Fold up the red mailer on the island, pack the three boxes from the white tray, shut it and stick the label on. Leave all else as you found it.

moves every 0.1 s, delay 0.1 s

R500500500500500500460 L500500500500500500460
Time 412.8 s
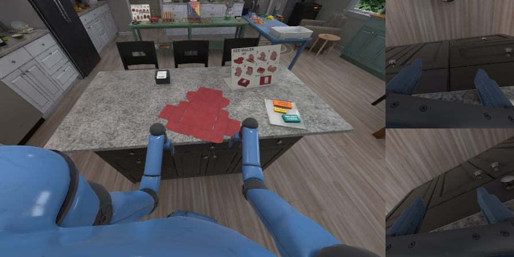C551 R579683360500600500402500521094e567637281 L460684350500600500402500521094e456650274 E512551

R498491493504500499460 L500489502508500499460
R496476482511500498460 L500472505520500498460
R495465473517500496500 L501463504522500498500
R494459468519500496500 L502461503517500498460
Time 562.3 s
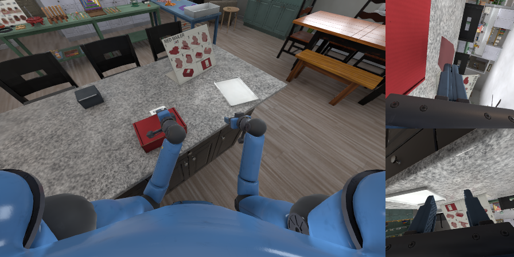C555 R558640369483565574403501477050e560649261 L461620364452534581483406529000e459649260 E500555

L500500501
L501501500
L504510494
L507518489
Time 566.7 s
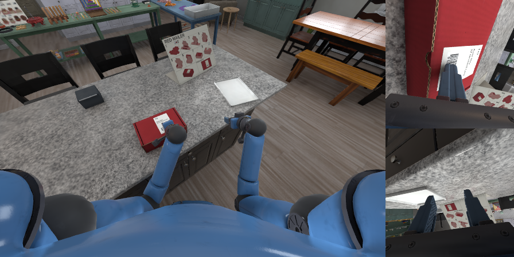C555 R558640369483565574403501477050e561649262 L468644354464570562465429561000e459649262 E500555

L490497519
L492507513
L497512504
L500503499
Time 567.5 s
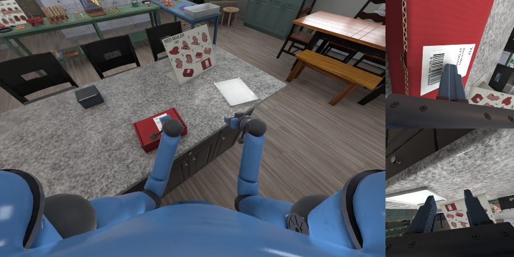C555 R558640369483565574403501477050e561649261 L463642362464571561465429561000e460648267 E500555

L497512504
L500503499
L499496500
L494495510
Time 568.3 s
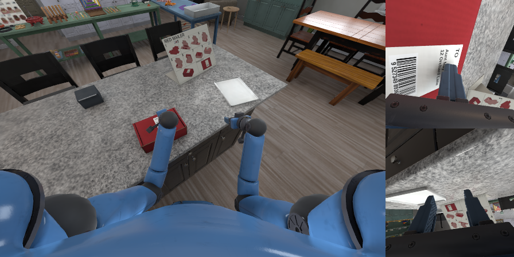C555 R558640369483565574403501477050e561649261 L459643370464571561465429561000e459646271 E500555

L499497501
L494495510
L490496519
L492507514
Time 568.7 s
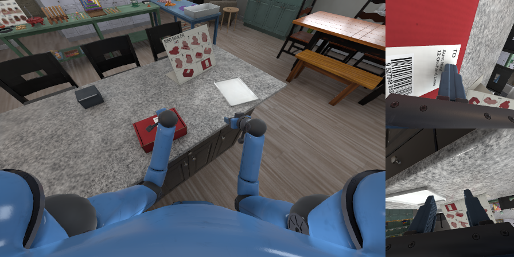C555 R558640369483565574403501477050e561649261 L457642373464571561465429561000e459645275 E500555

L497512504
L500503498
L500497498
L499496500
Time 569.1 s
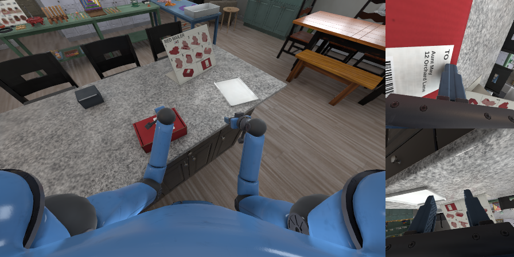C555 R558640369483565574403501477050e560649262 L456643376464570562465429561000e459645276 E500555

hold
L500499500
hold
hold
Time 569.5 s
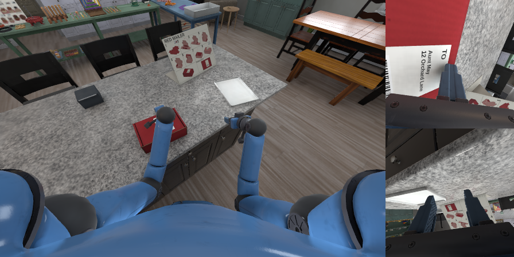C555 R558640369483565574403501477050e561649261 L456642376464571561465429561000e459645275 E500555

hold
L505489489500500500540
L509479478500500500540
L506474476502499501540
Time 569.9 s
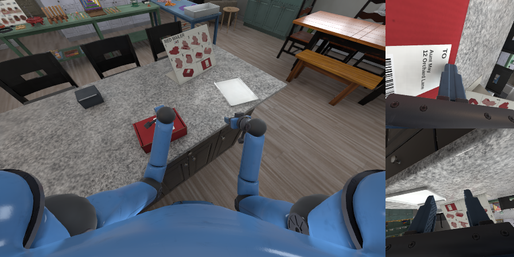C555 R558640369483565574403501477050e561649261 L457639372465571561465429561000e460645275 E500555

L498470477503499502540
L488464478505500503540
L480459480508500504540
L478461482508500505538
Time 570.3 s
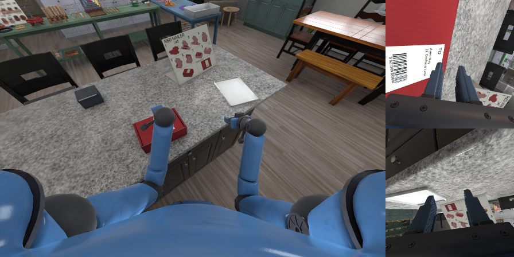C555 R558640369483565574403501477050e560649261 L456626364463567565466425557032e460646274 E500555

L481467485507500505500
L489481492
L497494498
L500499500
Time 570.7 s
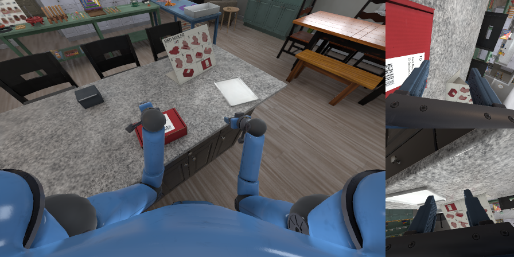C555 R558640369483565574403501477050e561649261 L448613358459558571471418550070e460646274 E500555

hold
hold
hold
hold
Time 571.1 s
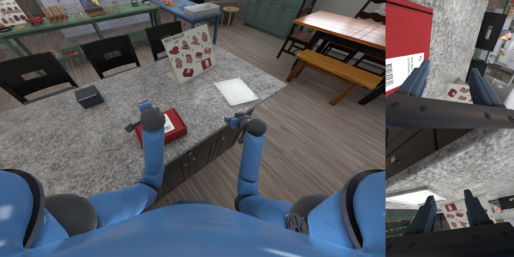C555 R558640369483565574403501477050e561649261 L448613357459558571471418550070e460646274 E500555

hold
L500500500
hold
hold
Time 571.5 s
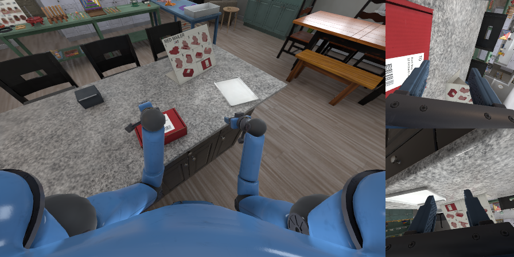C555 R558640369483565574403501477050e561649261 L448613357459558571471418550070e460646274 E500555

hold
hold
hold
hold
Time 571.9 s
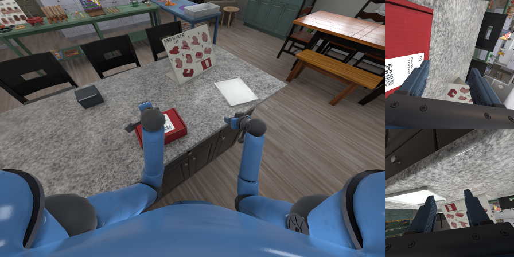C555 R558640369483565574403501477050e561649261 L448613358459558570471418550070e460646274 E500555

done
